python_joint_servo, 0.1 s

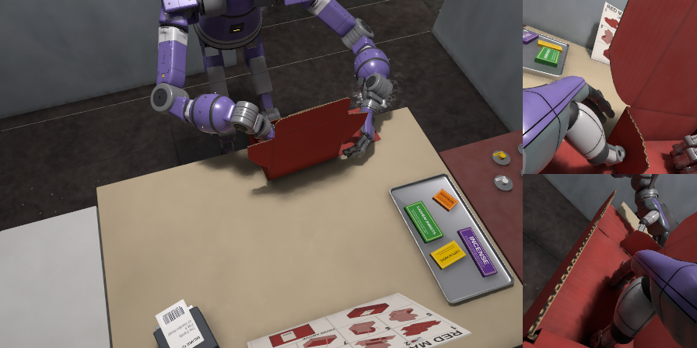R joints 89 22 -52 90 72 -74 -42, 555 15 817, 18 1 -98, 1 100 2, 75, tips 14 1 124, 20 91 125, 4 91 125, -13 92 122. L joints 54 47 -17 95 88 -41 26, 597 203 844, 13 -85 -52, -99 -11 -7, 45, tips 14 -17 124, 21 -77 125, 4 -77 125, -13 -77 122. Torso joints 319. Base. Camera 1242 -225 1889, -50 12 -86, 27 96 -2
right.servo_j([1.545, 0.389, -0.903, 1.566, 1.261, -1.290, -0.735])
right.gripper.move(0.075)
right.move_thumb(0.014, 0.001, 0.124)
right.move_index(0.020, 0.091, 0.125)
right.move_middle(0.004, 0.091, 0.125)
right.move_ring(-0.013, 0.092, 0.122)
left.servo_j([0.939, 0.822, -0.289, 1.650, 1.544, -0.722, 0.453])
left.gripper.move(0.045)
left.move_thumb(0.014, -0.017, 0.124)
left.move_index(0.021, -0.077, 0.125)
left.move_middle(0.004, -0.077, 0.125)
left.move_ring(-0.013, -0.077, 0.122)
torso.move(0.319)
base.move(0.000, 0.000, 0.000)

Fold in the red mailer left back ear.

right.servo_j([1.535, 0.385, -0.915, 1.547, 1.251, -1.285, -0.746])
right.gripper.move(0.073)
right.move_thumb(0.015, 0.003, 0.124)
right.move_index(0.021, 0.091, 0.125)
left.servo_j([1.016, 0.783, -0.359, 1.655, 1.465, -0.760, 0.632])
left.gripper.move(0.026)
left.move_thumb(0.015, -0.029, 0.124)
left.move_index(0.021, -0.066, 0.125)
left.move_middle(0.004, -0.066, 0.125)
left.move_ring(-0.013, -0.065, 0.122)
